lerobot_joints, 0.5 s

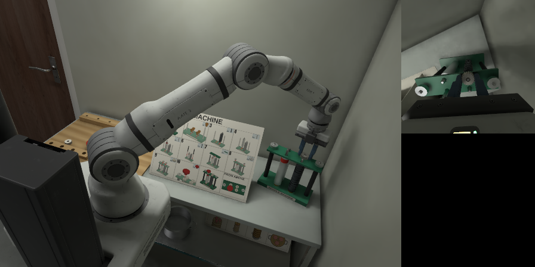R joints 48 54 66 1 60 -31, 519 -508 193, 0 1 -100, -30 -95 -1, 29. Torso joints 597. Base. Camera -367 -355 814, 78 24 -57, 33 -94 6
{"j1.pos": 48.1, "j2.pos": 54.2, "j3.pos": 66.1, "j4.pos": 0.5, "j5.pos": 59.9, "j6.pos": -30.7, "grip.pos": 26, "t1.pos": 596.8, "forward.pos": 0.0, "left.pos": 0.0, "turn_left.pos": 0.0}

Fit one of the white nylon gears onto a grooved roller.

{"j1.pos": 48.0, "j2.pos": 54.2, "j3.pos": 66.3, "j4.pos": 0.4, "j5.pos": 59.6, "j6.pos": -30.8, "grip.pos": 36, "t1.pos": 596.8, "forward.pos": 0.0, "left.pos": 0.0, "turn_left.pos": 0.0}
